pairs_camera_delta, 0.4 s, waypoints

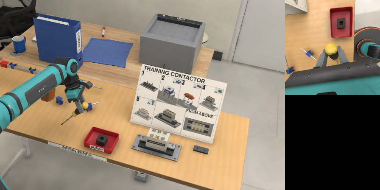R -277 56 1619, 22 79 58, -15 61 -78, 32. Camera 1230, 6 -78 -63

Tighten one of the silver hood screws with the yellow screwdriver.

position x=-17 y=-30 z=-27 rotation rx=-3.3 ry=+16.4 rz=-27.3 grip=-31
